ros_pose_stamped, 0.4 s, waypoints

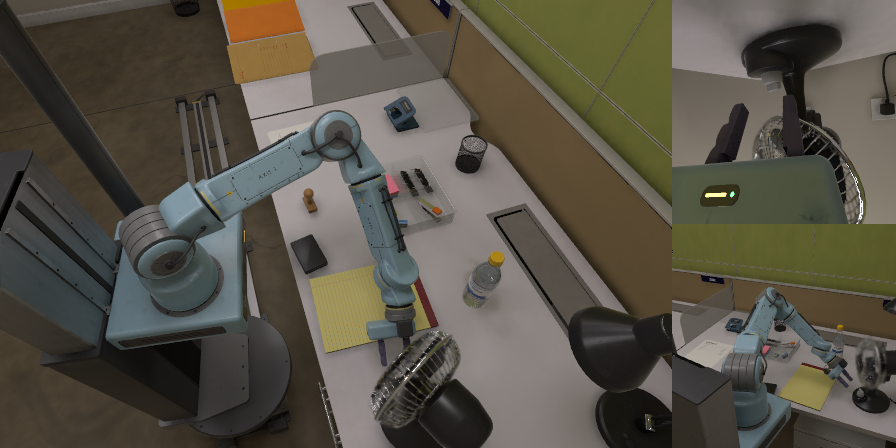R 530 -215 86, -2 -79 -61, 100 -1 -1, 42. Base. Camera 362 -474 1000, 6 58 -81, 99 -14 -3
pose: {position: {x: 0.5301, y: -0.2154, z: 0.0858}, orientation: {x: 0.637, y: 0.632, z: -0.317, w: 0.306}}
gripper: {position: 0.0425}
base: {forward: 0.0000, left: 0.0000, turn_left: 0.000}

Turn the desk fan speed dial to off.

pose: {position: {x: 0.5251, y: -0.2672, z: 0.0521}, orientation: {x: 0.637, y: 0.632, z: -0.317, w: 0.306}}
base: {forward: 0.0000, left: 0.0001, turn_left: 0.000}
